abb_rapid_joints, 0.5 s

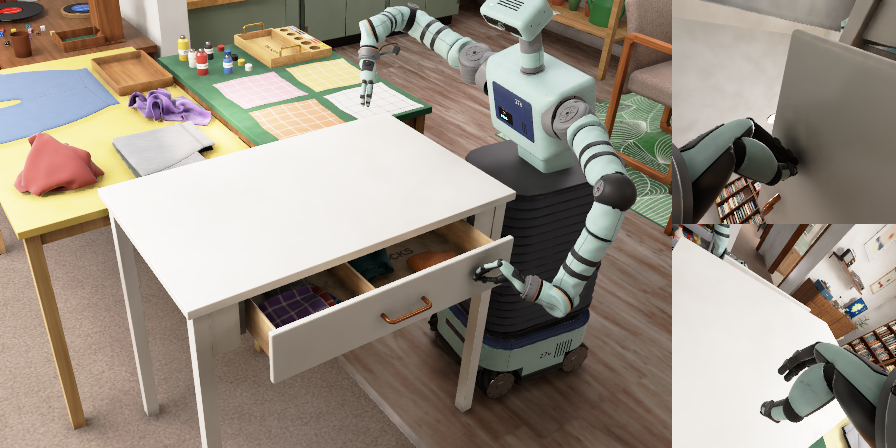R joints 79 99 -46 119 133 -70 8, 482 -252 973, 0 0 -100, 60 80 0, 40, tips 13 13 105, 18 66 105, 4 65 105. L joints 67 85 -118 88 40 104 -24, 485 384 760, 70 -58 -41, -32 26 -91, 0, tips 11 -33 104, 18 -38 104, 3 -41 105. Torso joints 132. Base. Camera 1420 1539 1853, -36 -76 -55, -91 41 2
T_ROB_R: MoveAbsJ [79.1,98.8,-46.1,118.9,133.4,-69.6,8.4], vmax, fine, tool0;
T_ROB_R: g_MoveTo 39.6;
T_ROB_R: Set_thumb [12.8,13.2,104.8];
T_ROB_R: Set_index [17.5,65.6,105.4];
T_ROB_R: Set_middle [3.7,65.2,105.3];
T_ROB_L: MoveAbsJ [66.5,84.6,-118.2,88.1,40.4,103.6,-23.8], vmax, fine, tool0;
T_ROB_L: g_MoveTo 0.0;
T_ROB_L: Set_thumb [10.9,-33.0,104.1];
T_ROB_L: Set_index [18.3,-38.3,104.2];
T_ROB_L: Set_middle [3.2,-40.7,104.6];
Set_torso [131.7];
Set_base [0.0,0.0,0.0];

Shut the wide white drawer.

T_ROB_R: MoveAbsJ [79.0,98.8,-46.1,118.8,133.4,-69.5,8.2], vmax, fine, tool0;
T_ROB_R: g_MoveTo 39.7;
T_ROB_R: Set_thumb [12.8,13.3,104.8];
T_ROB_R: Set_index [17.5,65.8,105.4];
T_ROB_R: Set_middle [3.8,65.0,105.2];
T_ROB_L: MoveAbsJ [69.4,81.7,-119.5,92.6,43.3,100.5,-27.7], vmax, fine, tool0;
T_ROB_L: Set_thumb [10.9,-37.0,103.1];
T_ROB_L: Set_index [18.7,-41.4,105.0];
T_ROB_L: Set_middle [3.3,-40.7,105.1];
Set_base [0.0,-0.1,0.0];
